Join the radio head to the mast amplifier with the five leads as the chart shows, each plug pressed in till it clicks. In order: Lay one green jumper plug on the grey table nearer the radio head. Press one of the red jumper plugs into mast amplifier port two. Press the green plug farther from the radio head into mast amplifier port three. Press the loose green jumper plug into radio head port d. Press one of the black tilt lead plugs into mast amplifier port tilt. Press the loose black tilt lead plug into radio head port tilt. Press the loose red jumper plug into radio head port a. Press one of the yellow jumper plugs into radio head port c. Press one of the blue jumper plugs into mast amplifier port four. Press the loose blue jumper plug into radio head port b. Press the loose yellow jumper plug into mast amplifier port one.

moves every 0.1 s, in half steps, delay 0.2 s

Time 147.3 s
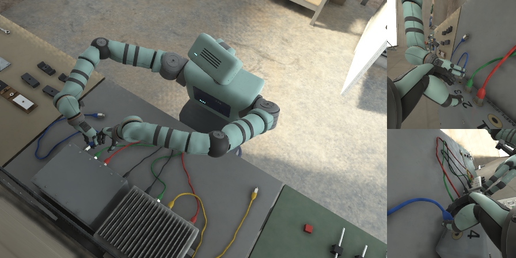C558 R416772396490596474588496452014t512525604i520552605m505551605e423720484 L437751383466587465571500430034t513484604i520438605m505437605e540712370

hold
hold
R501496497509494494500
R498494494515488490500
R496494491510492494500
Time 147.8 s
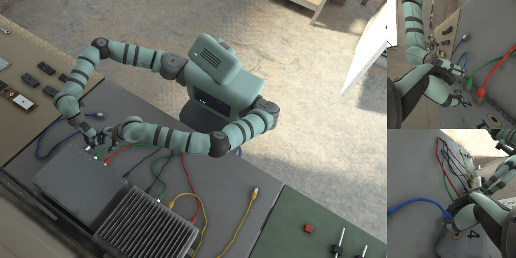C558 R416772396490596474588496452014t512525604i520552605m505551605e423720484 L438751383466587465571500430034t513484604i520438605m505437605e540712370

R498496490
R499496492
R498496494
R497496493
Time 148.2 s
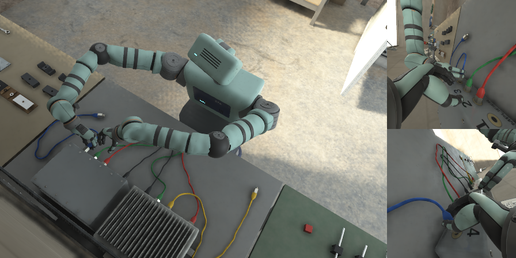C558 R415772394496598481590495457014t512525604i520552605m505551605e423721477 L437751383466587465571500430034t513484604i520438605m505437605e540712370

R496496489
hold
R498498494
hold
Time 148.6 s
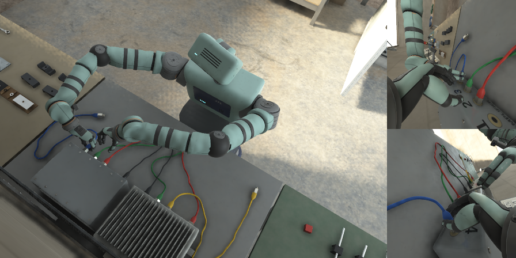C558 R414772393496598481590495457014t514526604i520553605m505551605e423721474 L438751383466587465571500430034t513484604i520438605m505437605e540712370

hold
R499496498
hold
hold
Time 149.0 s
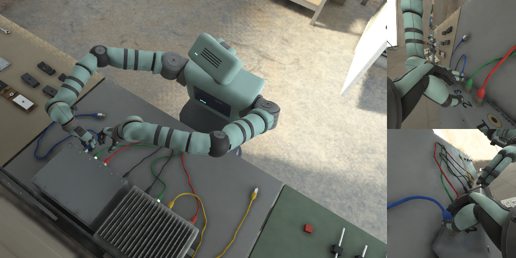C558 R414772392496598481590495457014t514526604i520553605m505552605e423721474 L438751383466587465571500430034t513484604i520438605m505437605e540712370

R497498497500498500500t500521492i498489496m499488494
R492498497500494500500t503534483i497482493m499481490
R486498491501488502500t504540476i496478490m499478487
R479498485499482503500
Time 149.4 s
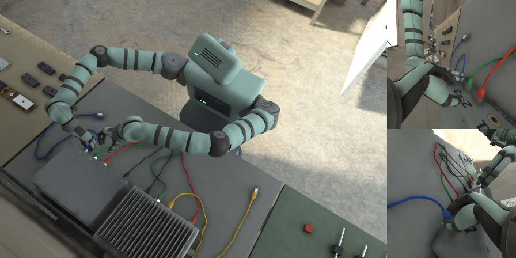C558 R414772392497598481591495458014t514526604i520553605m505552605e423721473 L438751383466587465571500430034t513484604i520438605m505437605e540712370

R477498481499484503500t505539475m499478488
R478500478499488503500
R484498483m498477487
hold
